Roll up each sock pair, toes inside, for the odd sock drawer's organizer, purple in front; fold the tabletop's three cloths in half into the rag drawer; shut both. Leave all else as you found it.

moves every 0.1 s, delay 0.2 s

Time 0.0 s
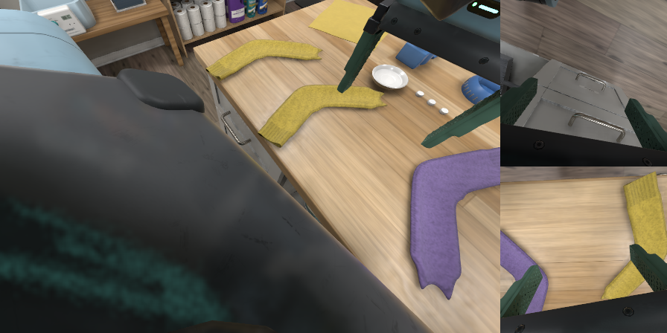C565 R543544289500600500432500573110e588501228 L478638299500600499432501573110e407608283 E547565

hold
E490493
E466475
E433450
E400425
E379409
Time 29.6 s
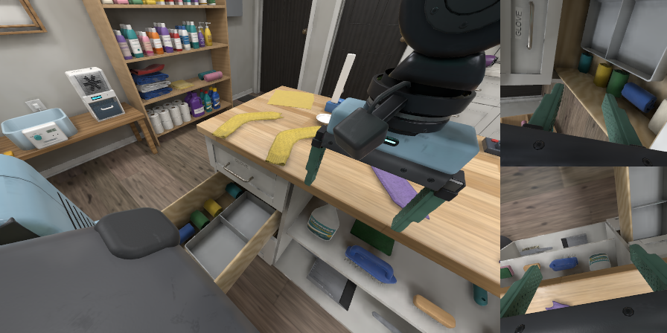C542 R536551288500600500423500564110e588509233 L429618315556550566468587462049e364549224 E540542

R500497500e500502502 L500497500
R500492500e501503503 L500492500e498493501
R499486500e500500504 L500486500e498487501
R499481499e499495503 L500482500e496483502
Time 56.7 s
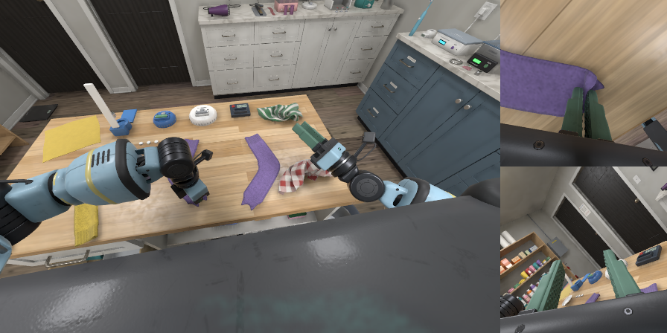C555 R532578340433476571555549568050e632585257 L459632309499600500569501428006e391572274 E490555

L500502500500500500500
hold
hold
hold
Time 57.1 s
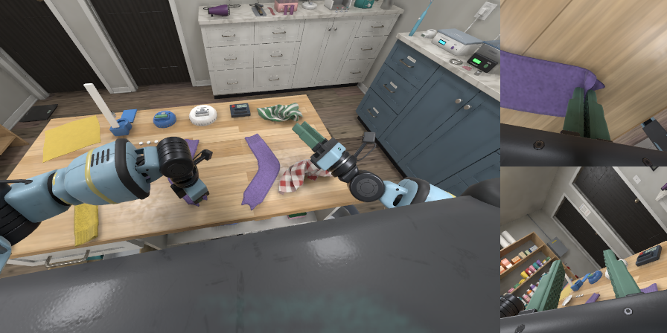C555 R532578340433476571555549568050e632585257 L459633309500600500569500428003e391572274 E490555

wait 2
L500499500
L499495500
L498489502
L497484504
L496480504
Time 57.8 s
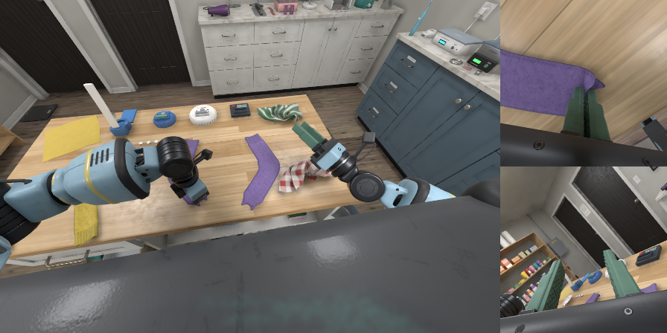C555 R532578340433476571555549568050e632585257 L459631309500600500569500428003e390571274 E490555

L496479504
L496479504
L496481504
L497487502
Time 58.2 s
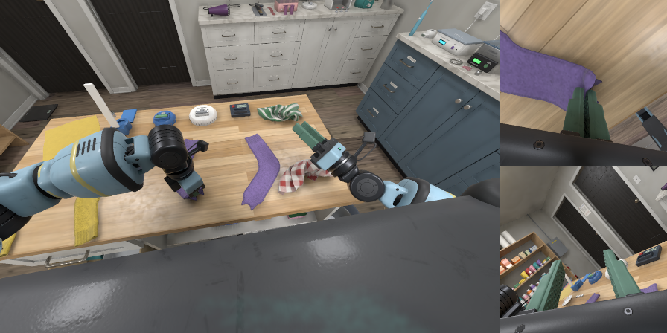C555 R532578340433476571555549568050e632585257 L457622311500600500569500428003e389566275 E490555

L498492502
L500497501
hold
L500500500
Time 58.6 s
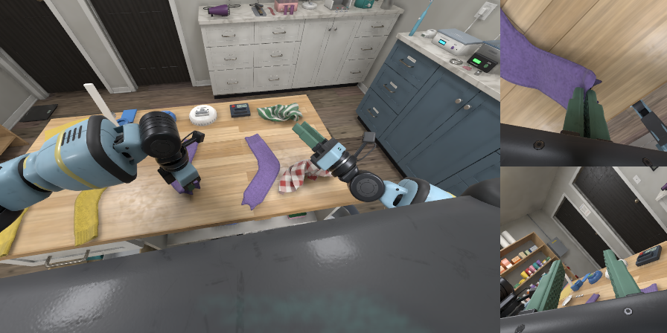C555 R532578340433476571555549568050e632585257 L456617312500600500569500428003e388564275 E490555

hold
R501500500 L499499500
R504500501500501500500 L499495502
R509500503500503500500 L497490505
R517501505500505500500 L495483508
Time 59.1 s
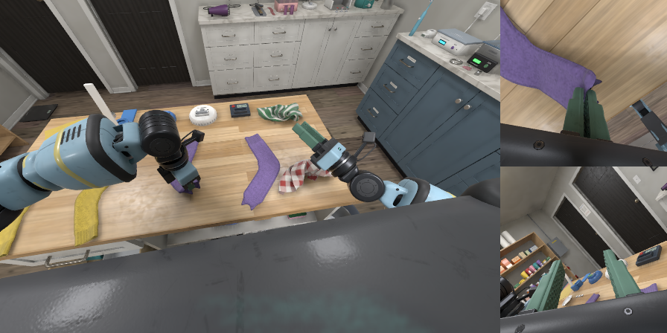C555 R533578340434476571555549568050e632584257 L456617312500600500569500428003e388564275 E490555

R524501506500506500500 L492476511
R528500507500507500500 L491471513
R529501508500508500500 L491469514
R530501508500508501500 L491469514
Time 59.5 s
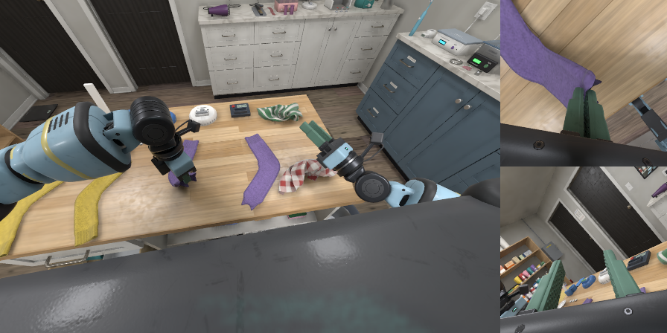C555 R541578343439476575560549564050e636580255 L453608317500600500569500428003e388559276 E490555

R530500508500508501500 L491470514
R528500507500508500500 L491469514e500477504
R526501507500508500500 L492469514501499500500e499470504
R520501505500506500500 L494468515503498500500e501472503
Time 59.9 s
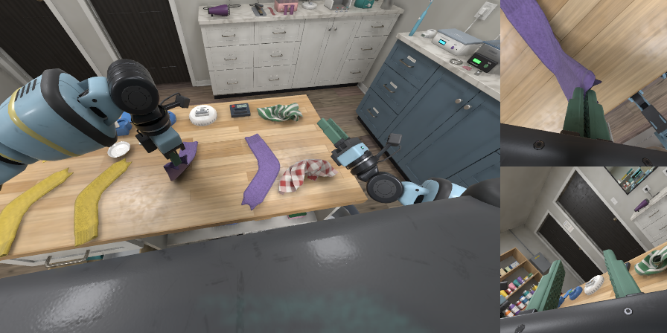C555 R553579346448476582566549556050e639573252 L449595323500600500569500428003e388551278 E490555

R513500503500504500500 L497468514504497501500e503479503
R506499502 L499466515506496501500
R502501501 L500468515506496501500
L501467514507496500500e505479503
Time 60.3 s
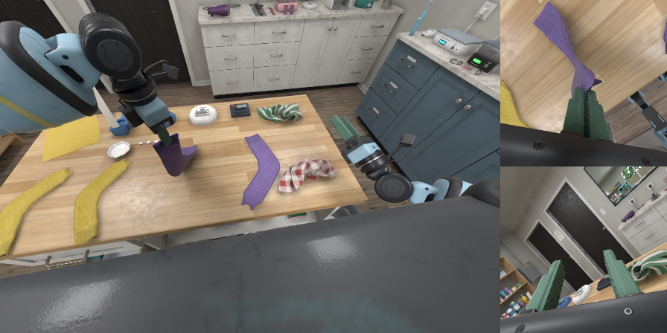C555 R561579348455476586571549551050e641569252 L447581329499600505572504430003e389540279 E490555

R500500500 L502466514507495500500e505472501
L501467514507495501500e507472501
L501467515507495501500
L502469514507495500500
